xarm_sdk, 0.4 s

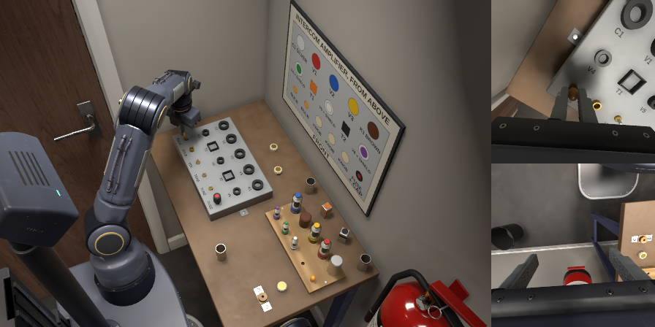R 330 -300 222, 0 0 -100, -3 100 0, 110. L 367 528 77, 0 0 -100, 55 -83 0, 14. Camera 166 -464 1224, 23 56 -80, 92 -39 0
right.set_servo_cartesian([329.6, -299.6, 222.0, 179.8, 0.3, -178.4])
right.set_gripper_position(850)
left.set_servo_cartesian([367.4, 528.4, 77.1, -179.9, 0.3, 33.6])
left.set_gripper_position(111)

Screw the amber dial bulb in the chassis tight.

right.set_servo_cartesian([329.5, -299.7, 222.0, 179.7, 0.3, -178.4])
left.set_servo_cartesian([368.1, 528.2, 77.2, -180.1, 0.2, -14.4])
left.set_gripper_position(66)
